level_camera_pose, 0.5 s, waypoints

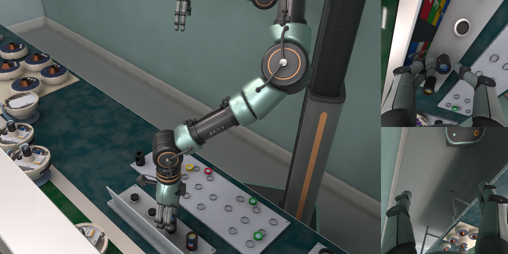R -20 627 1512, 0 100 0, -23 0 -97, 126, tips 0 -75 146, 12 74 147, -12 74 147. L -47 837 703, 1 100 0, 33 0 95, 33, tips 0 26 145, 12 -25 146, -12 -25 147. Base. Camera 893, 0 61 79, 100 -1 0
R495657628500600500477500403126t500500500i500500500m500500500 L488709426501600500533500595033t500500500i500500500m500500500 B500500500

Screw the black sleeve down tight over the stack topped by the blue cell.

L488709425500600500424500564032m500501500
